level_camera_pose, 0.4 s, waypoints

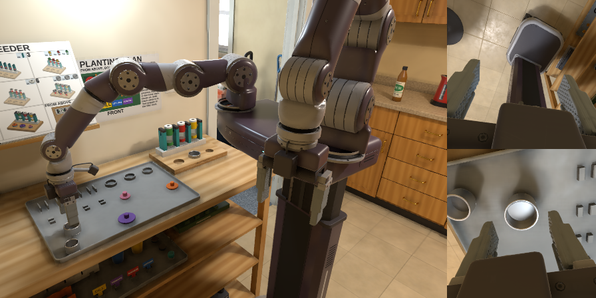R -448 586 759, -1 100 -1, -67 0 74, 62. L 126 324 463, 1 100 0, -79 0 61, 94. Base. Camera 1538, 1 42 91, 100 -3 0
R388647440499600499433500574062 L532581366501600500421500561094 B500500500

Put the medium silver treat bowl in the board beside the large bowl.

R389655440500600500432500574062 L531581366
